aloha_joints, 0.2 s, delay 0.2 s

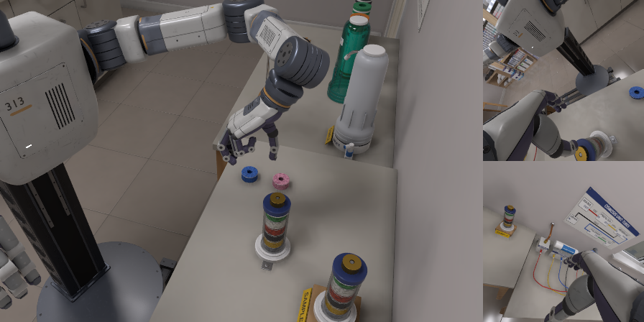R joints 120 60 -76 113 90 -99 52, 471 -256 416, 0 0 -100, 100 0 0, 96, tips 15 -12 123, 21 106 124, 4 106 125, -13 107 122, -28 104 102. L joints 104 41 -91 82 129 -101 -105, 520 193 259, 18 -3 -98, 85 52 14, 65, tips 15 -7 124, 24 -87 125, 6 -87 125, -10 -40 66, -22 -39 59. Torso joints 670. Base. Camera 843 -305 800, -42 60 -68, 81 58 1
[1.809, 0.718, -1.596, 1.431, 2.257, -1.759, -1.827, 0.68, 0.015, -0.007, 0.124, 0.024, -0.087, 0.125, 0.006, -0.087, 0.125, -0.010, -0.040, 0.066, -0.022, -0.039, 0.059, 2.089, 1.051, -1.324, 1.972, 1.566, -1.719, 0.914, 1.00, 0.015, -0.012, 0.123, 0.021, 0.106, 0.124, 0.004, 0.106, 0.125, -0.013, 0.107, 0.122, -0.028, 0.104, 0.102, 0.670, 0.000, 0.000, 0.000]

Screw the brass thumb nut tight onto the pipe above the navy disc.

[1.836, 0.790, -1.585, 1.562, 2.258, -1.715, -1.781, 0.68, 0.016, -0.006, 0.124, 0.024, -0.088, 0.125, 0.006, -0.087, 0.125, -0.010, -0.040, 0.065, -0.021, -0.039, 0.058, 2.089, 1.050, -1.325, 1.973, 1.565, -1.720, 0.915, 1.00, 0.015, -0.012, 0.123, 0.021, 0.106, 0.124, 0.004, 0.106, 0.125, -0.013, 0.107, 0.122, -0.028, 0.104, 0.102, 0.671, 0.000, 0.000, 0.000]
